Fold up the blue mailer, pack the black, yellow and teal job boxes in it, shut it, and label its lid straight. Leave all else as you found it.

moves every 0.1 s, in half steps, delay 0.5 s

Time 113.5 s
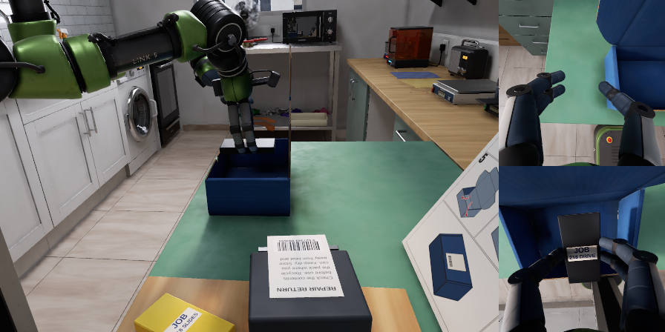C522 R496559426516599498490499401048t500467644i512533646m488533646e413509363 L492553477567574493484506402050t500534645i512467646m488467647e387520449

hold
hold
R497498496
hold
hold
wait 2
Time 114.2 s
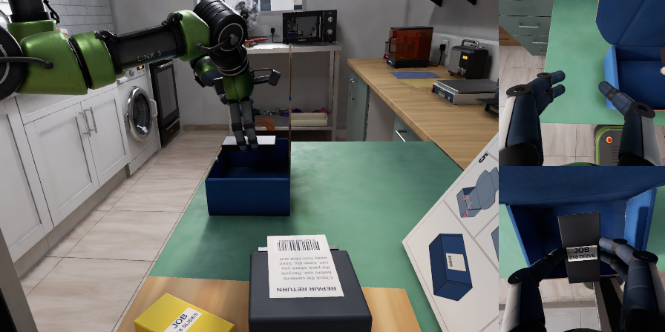C522 R497559428516599498490500401048t500467644i512533646m488533646e413509364 L492553477567574493484506402050t500534645i512467646m488467647e387520449

R498536500
R498574500
R498606500
R498610498500500500500
R498596498
R496578499t500520495i500481495m500481495
R498548498t500507499i500493499m500494499
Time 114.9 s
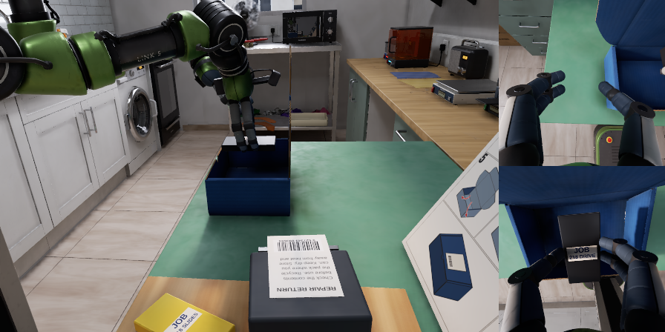C522 R497562427516599498490500400048t500467644i512533646m488533646e413509364 L492553477567574493484506402050t500534645i512467646m488467647e387520449

R498524498t500499500i500501500m500501500
Rt500498500i500502500m500502500
Rt500498500i500503500m500503500
Rt500497500i500504500m500504500
Rt500492500i500507500m500509500
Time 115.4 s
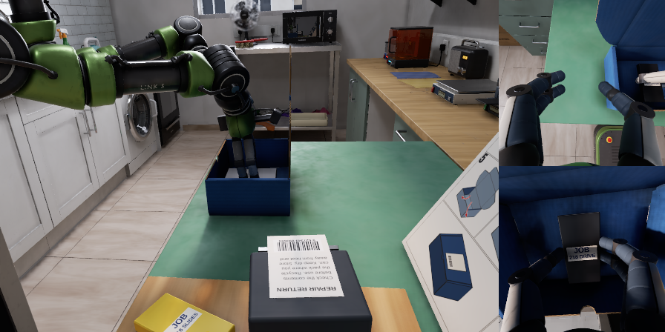C522 R497581428515599498490499400049t500467644i512533646m488533646e416507365 L492553477567574493484506402050t500534645i512467646m488467647e387520449

Rm500510500
Rm500509500
Rt500498501m500506500
Rt500500501
hold
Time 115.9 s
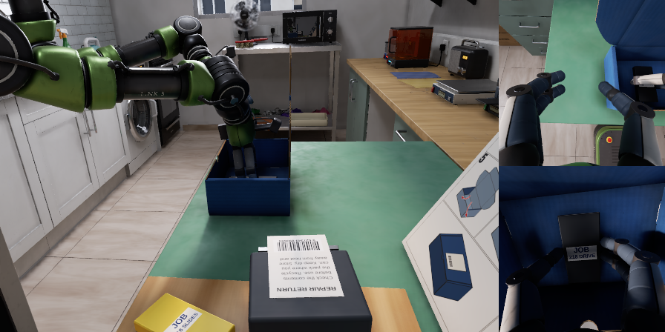C522 R497583428516599498490500401057t500463645i512537646m488536646e416507365 L492553477567574493484506402050t500534645i512467646m488467647e387520449

Rm500501500
Rm500499500
hold
Rm500498501
hold
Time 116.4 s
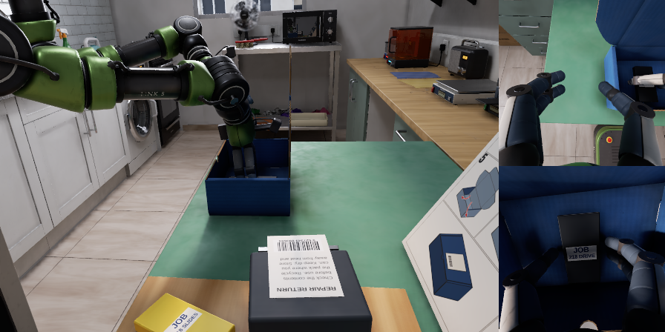C522 R497583428516599498490500400070t500457646i512542646m488546646e416507365 L492553477567574493484506402050t500534645i512467646m488467647e387520449

R498490498t500497500i500503501m500500501
R496452499i500503500
R495406497
R492372485m500499500
R489364465i500501500m500499499
R481394426
R477430390
R473466362
R473484348
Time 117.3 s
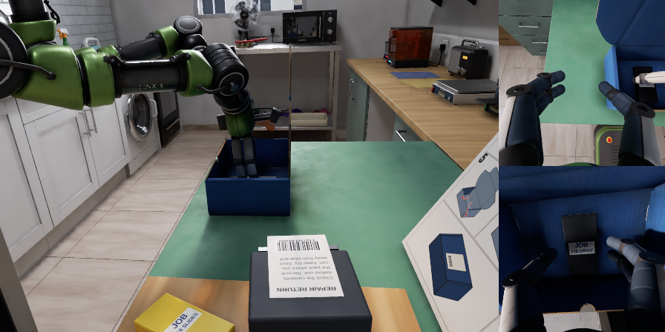C522 R496572427516599498490500400074t500454646i512544646m488546647e413509363 L492553477567574493484506402050t500534645i512467646m488467647e387520449

R470492345
R470494343
R470496345
R470496345498502500500
R468498345498512500500
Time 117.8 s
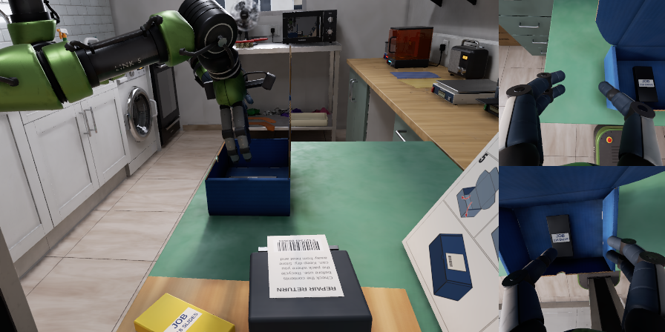C522 R492558408516599499490500400074t500454646i512545646m488545646e405514353 L492553477567574493484506402050t500534645i512467646m488467647e387520449

R466500345498522500500
R464504346500532502500
R464504346500538502500
R465506348498542500500
R465504348498544500500
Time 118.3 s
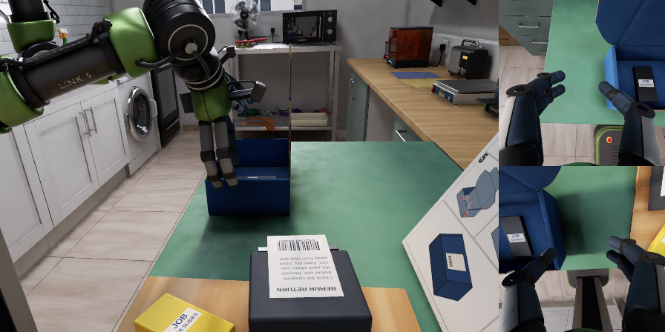C522 R487557378516599498489500401074t500454646i512545646m488545646e393518343 L492553477567574493484506402050t500534645i512467646m488467647e387520449

R465506348498544500500
R466504355498542500500
R474504393498532500500
hold
hold
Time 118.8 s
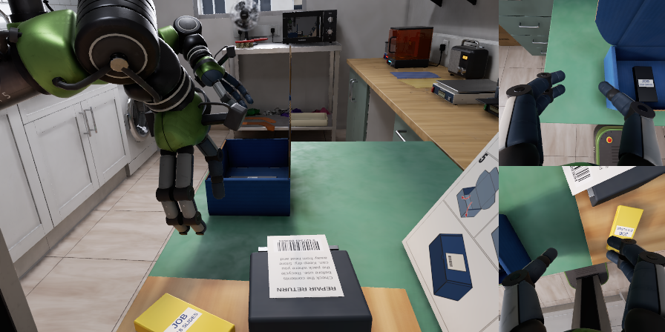C522 R480558348515599495465501406074t500454646i512545646m488545646e381520338 L492553477567574493484506402050t500534645i512467646m488467647e387520449

hold
hold
hold
R497538496
R499578496
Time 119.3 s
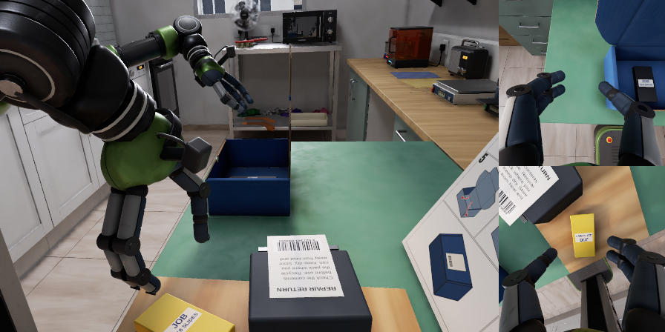C522 R476558329513599492448500415074t500454646i512545646m488545646e377520338 L492553477567574493484506402050t500534645i512467646m488467647e387520449

R497608496500502500500
R497610496
R498596498
R498576498
R498548500
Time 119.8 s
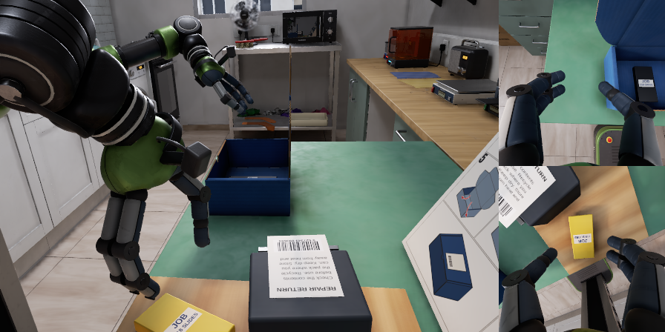C522 R476563328513599492448500415074t500454646i512545646m488545646e376520339 L492553477567574493484506402050t500534645i512467646m488467647e387520449

hold
hold
Rt500504500i500496500m500496500
Rt500512500i500488500m500488500
Ri500488500m500488500
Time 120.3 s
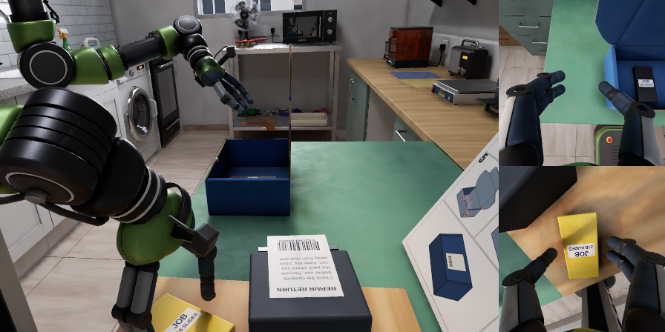C522 R476581328513599492447500415074t500454646i512545646m488545646e376520339 L492553477567574493484506402050t500534645i512467646m488467647e387520449

Rt500512500i500488500m500488500
Rt500503499i500498500m500498500
Rt500513497i500491498m500491498
Rt500523493i500483496m500483496
Rt500528491i500478495m500478495
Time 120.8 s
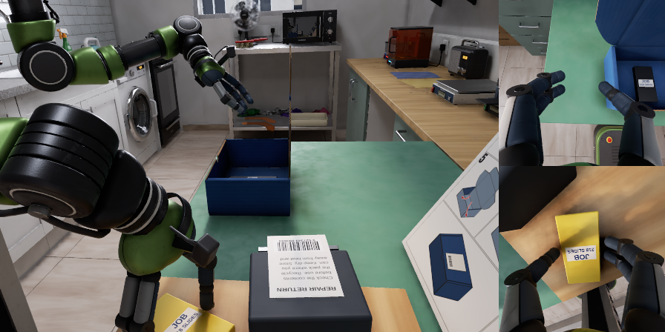C522 R476582328513599491447500415056t500463646i512536647m488536646e376520339 L492553477567574493484506402050t500534645i512467646m488467647e387520449

Ri500479495
Rt500527491i500477494m500476494
hold
hold
R498452498
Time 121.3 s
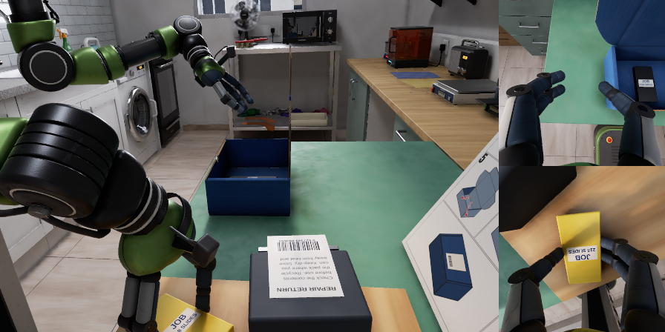C522 R476582328513599491447500415050t500467645i512534646m488534646e375520339 L492553477567574493484506402050t500534645i512467646m488467647e387520449

R498406500
R501368510
R504364526500498500500
R510392555500486500500
R517428584500474500500
R523464614500464502500
R528484631500460500500
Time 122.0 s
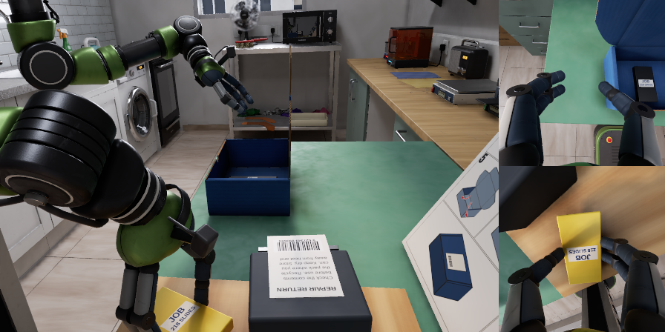C522 R476574328513599491447500415049t500467644i512534646m488534646e375520339 L492553477567574493484506402050t500534645i512467646m488467647e387520449

R528494643500458500500
R528498647502456500500
R529498649502456500500
R531500649502460500500
R529500649502472500500
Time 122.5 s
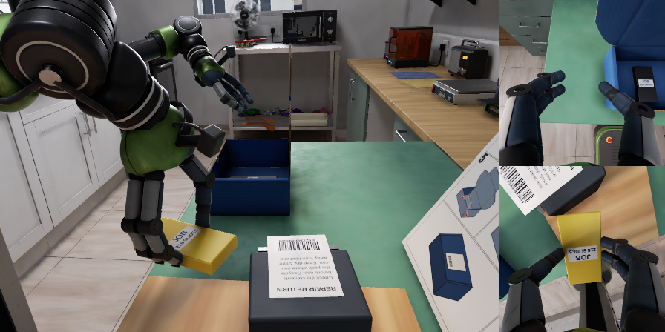C522 R479557342514599493458499409049t500467644i512534646m488534646e381520338 L492553477567574493484506402050t500534645i512467646m488467647e387520449

R529502649
R527504650
R527504650
R525504650
R525504650
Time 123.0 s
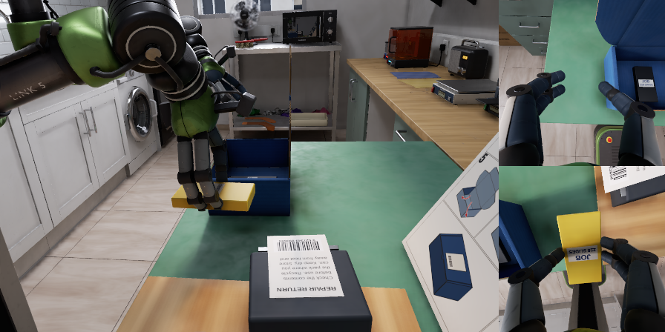C522 R485557371516599497485499401049t500467644i512534646m488534646e392519342 L492553477567574494484506402050t500534645i512467646m488467647e387520449

R526504646
R525504638
R520502620
R517502599
R510500563
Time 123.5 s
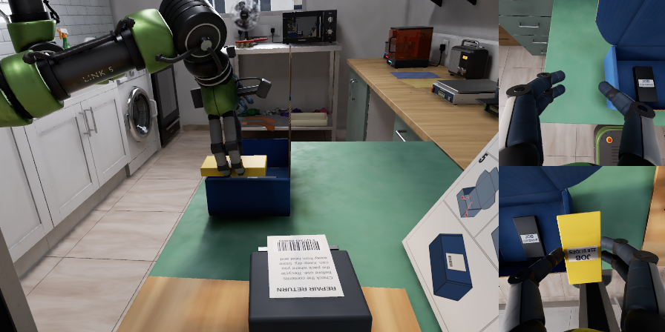C522 R491558397515599497490499401049t500467644i512534646m488534646e401516349 L492553477567574494484506402050t500534645i512467646m488467647e387520449

R505500534
hold
hold
hold
hold
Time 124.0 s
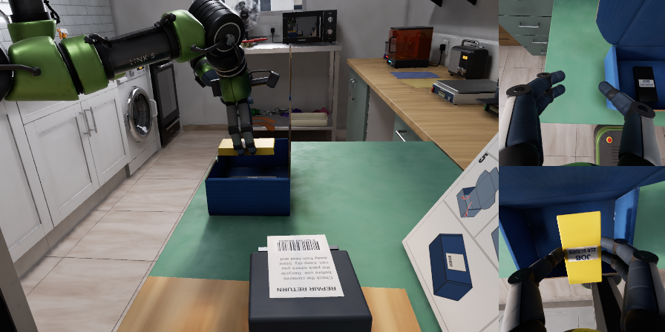C522 R496559425515599497490499401049t500467644i512534646m488534646e413509363 L492553477567574493484506402050t500534645i512467646m488467647e387520449

R498532498
R498564498
R496590499
R498592498
R497580496t500526493i500476494
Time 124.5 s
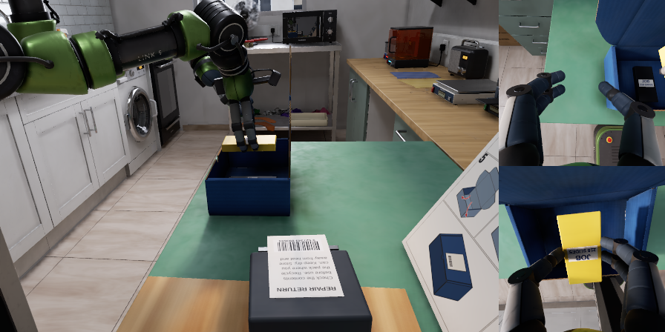C522 R497559428516599498490500401049t500467644i512534646m488534646e414508364 L492553477567574493484506402050t500534645i512467646m488467647e387520449

R497564496t500520495i500482496m500481496
R497540496t500507499i500494499m500494499
R498520498t500499500i500501500m500501500
Rt500498500i500502500m500502500
Rt500497500i500503500m500503500
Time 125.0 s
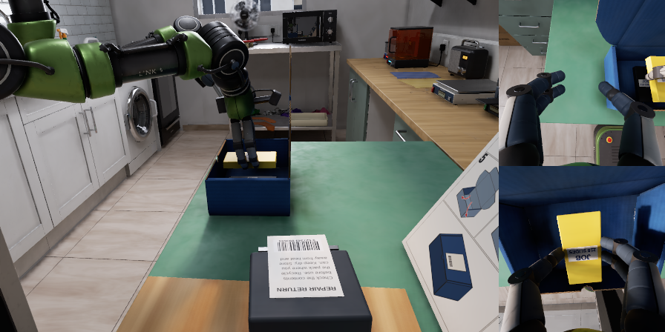C522 R497573428515599498490499401049t500467644i512534646m488534646e414508364 L492553477567574493484506402050t500534645i512467646m488467647e387520449

Rt500497500i500504500m500504500
Rt500492500i500507500m500508500
Rm500506500
hold
Rt500498501
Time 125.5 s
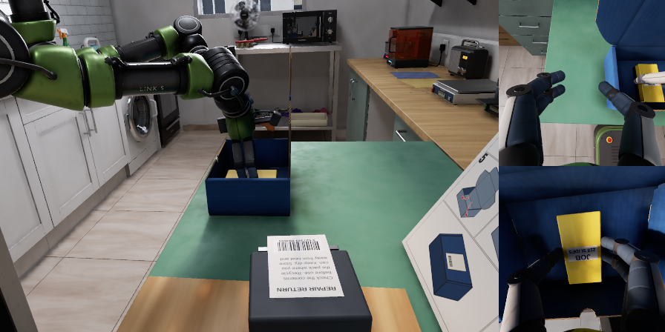C522 R497579428516599498490500401054t500464645i512536646m488536646e415508365 L492553477567574493484506402050t500534645i512467646m488467647e387520449

hold
hold
R496454499t500501500i500499500m500499500
R493410495
R490378475
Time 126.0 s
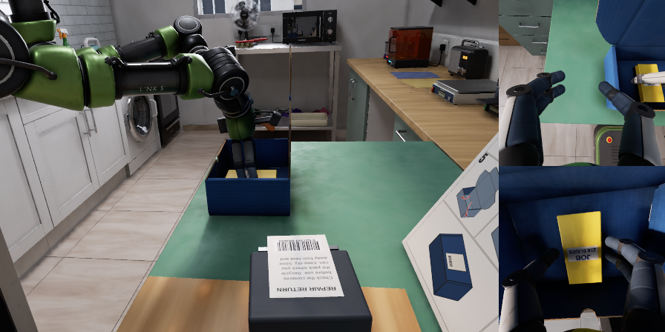C522 R497580428516599498490500401070t500456645i512543646m488543646e415508365 L492553477567574493484506402050t500534645i512467646m488467647e387520449

R486380446
R482412410
R481448377
R479476360
R479488349
R477494350
